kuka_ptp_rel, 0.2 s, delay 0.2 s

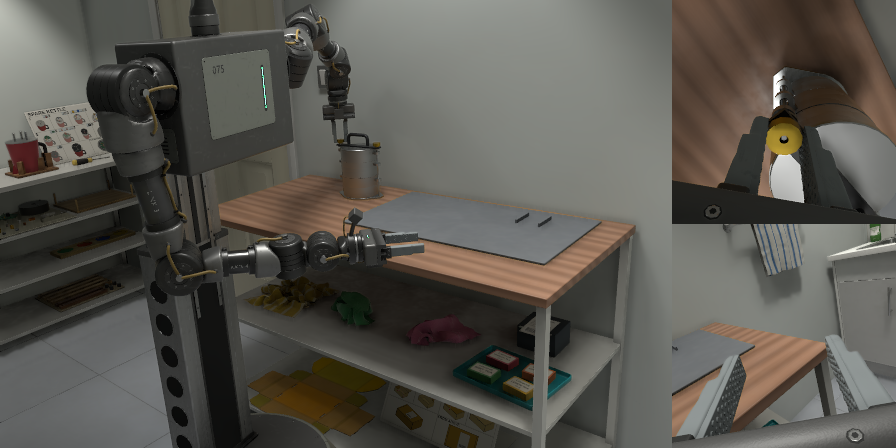R joints -1 -5 -46 92 9 -4 -4, 476 137 932, 80 61 0, 61 -80 0, 64. L joints 59 124 -129 63 -31 41 -10, -158 819 998, 0 0 -100, 82 57 0, 26. Torso joints 829. Base. Camera 1097 -1075 1438, -54 78 -32, 83 55 -7

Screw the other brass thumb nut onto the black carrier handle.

R: PTP_REL {A1 -0.03, A2 0.03, A3 -0.01, A4 0.07, A5 0.00, A6 0.00, A7 0.00}
L: PTP_REL {A1 -3.22, A2 -1.16, A3 -3.27, A4 0.91, A5 8.63, A6 0.80, A7 -16.08}
L: GRIP(17.6)
